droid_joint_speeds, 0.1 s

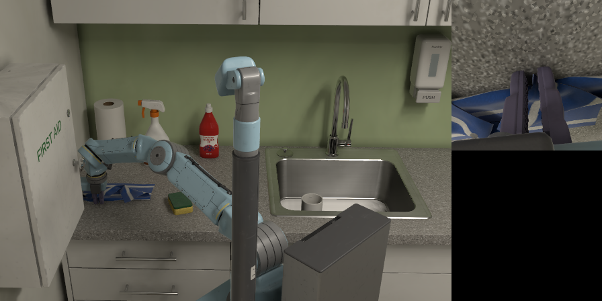R joints 8 73 35 43 -64 81 -142, 782 16 924, 8 -7 -99, 70 72 0, 10. Torso joints 586. Base. Camera -704 869 1957, 64 -62 -45, -70 -71 0

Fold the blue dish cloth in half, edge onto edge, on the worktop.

[-0.07, 0.07, -0.02, -0.19, -0.01, 0.09, -0.09, 1.00, 0.000, 0.000, 0.000, 0.00]
